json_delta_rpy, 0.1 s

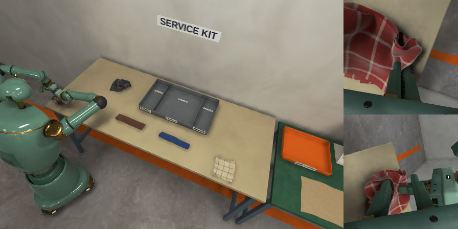R 418 69 79, -1 83 -55, 6 55 83, 34. L 477 137 25, 0 -20 -98, 3 98 -20, 3. Base. Camera -287 -1095 1287, 60 17 -78, 35 -93 7

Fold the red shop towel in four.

{"left": {"grip": 0.00}}
